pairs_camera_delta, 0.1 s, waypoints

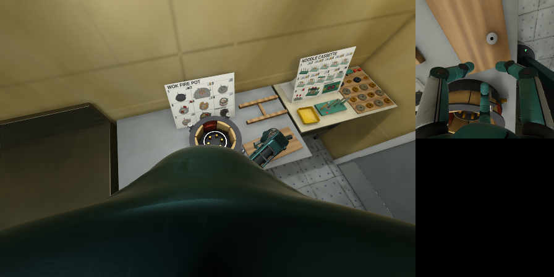R 316 47 841, -1 41 91, -45 81 -37, 47, tips 0 -32 152, 28 16 152, -27 16 152. Base. Camera 911, 0 -41 -91

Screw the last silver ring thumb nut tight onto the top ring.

position x=+46 y=+27 z=+24 rotation rx=+0.0 ry=+2.9 rz=+5.3 grip=-1 thumb thumb_x=+0 thumb_y=+1 thumb_z=+0 index index_x=-1 index_y=+0 index_z=+0 middle middle_x=+0 middle_y=+0 middle_z=+0 | base forward=+0 left=+0 turn_left=+0.0
